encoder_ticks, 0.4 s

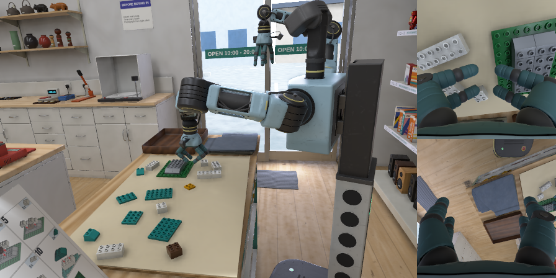R joints 2 140 27 92 -36 107 113, 359 -310 426, 0 0 -100, 0 100 0, 112, tips 19 -66 131, 19 66 131, -19 66 131, -19 -66 131. L joints 109 34 -122 96 -76 68 65, 491 154 55, 0 0 -100, 98 17 0, 20, tips 19 18 109, 19 -18 109, -19 -18 109, -19 18 109. Torso joints 650. Base. Camera -171 1039 518, 52 -80 -31, -85 -53 -6
2069,3637,2354,3094,1638,3267,3329,112,19,-66,131,19,66,131,-19,66,131,-19,-66,131,3292,2439,657,3145,1187,2820,2785,20,19,18,109,19,-18,109,-19,-18,109,-19,18,109,650,0,0,2048

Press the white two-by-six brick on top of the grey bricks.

2069,3637,2355,3093,1638,3267,3329,112,19,-66,131,19,66,131,-19,66,131,-19,-66,131,3302,2513,666,3283,1135,2830,2454,20,19,18,109,19,-18,109,-19,-18,109,-19,18,109,650,0,0,2048
